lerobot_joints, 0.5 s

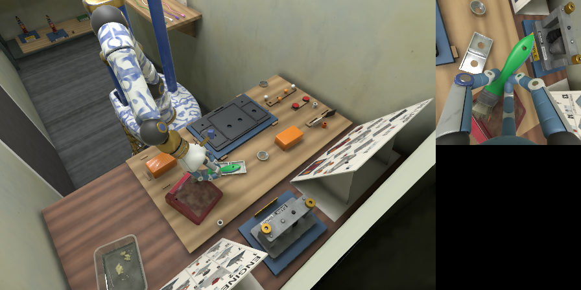R joints 57 17 39 114 39 43 -7, 532 -34 879, 43 47 -77, 76 -65 3, 9, tips 0 -24 146, 4 5 145, -6 4 144. Torso joints 364. Base. Camera 882 -289 1574, -49 37 -79, 63 78 -2
{"j1.pos": 56.7, "j2.pos": 17.0, "j3.pos": 39.3, "j4.pos": 114.1, "j5.pos": 39.1, "j6.pos": 42.9, "j7.pos": -6.8, "grip.pos": 6, "thumb_x.pos": 0.0, "thumb_y.pos": -24.5, "thumb_z.pos": 145.5, "index_x.pos": 3.8, "index_y.pos": 4.8, "index_z.pos": 145.3, "middle_x.pos": -5.7, "middle_y.pos": 4.3, "middle_z.pos": 144.5, "t1.pos": 363.6, "forward.pos": 0.0, "left.pos": 0.0, "turn_left.pos": 0.0}

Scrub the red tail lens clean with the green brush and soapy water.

{"j1.pos": 56.7, "j2.pos": 28.6, "j3.pos": 41.5, "j4.pos": 104.3, "j5.pos": 37.2, "j6.pos": 50.0, "j7.pos": -7.8, "grip.pos": 28, "thumb_x.pos": 0.0, "thumb_y.pos": 11.2, "thumb_z.pos": 123.8, "index_x.pos": -32.2, "index_y.pos": -19.0, "index_z.pos": 103.2, "middle_x.pos": 29.7, "middle_y.pos": -17.3, "middle_z.pos": 105.1, "t1.pos": 364.5, "forward.pos": 0.0, "left.pos": 0.1, "turn_left.pos": 0.0}
